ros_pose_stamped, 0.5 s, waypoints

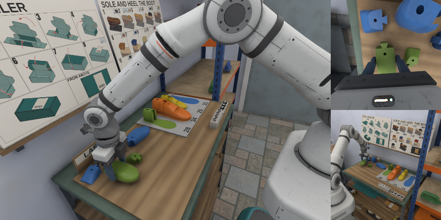R 552 405 49, 0 0 -100, 41 -91 0, 56. Base. Camera 145 565 501, 61 -61 -51, -73 -68 -7
pose: {position: {x: 0.5517, y: 0.4048, z: 0.0489}, orientation: {x: 0.978, y: 0.208, z: 0.000, w: 0.000}}
gripper: {position: 0.0558}
base: {forward: 0.0000, left: 0.0000, turn_left: 0.000}

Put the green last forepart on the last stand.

pose: {position: {x: 0.5989, y: 0.2529, z: 0.0970}, orientation: {x: 0.985, y: 0.167, z: 0.007, w: 0.044}}
gripper: {position: 0.0458}
base: {forward: 0.0001, left: 0.0000, turn_left: 0.000}
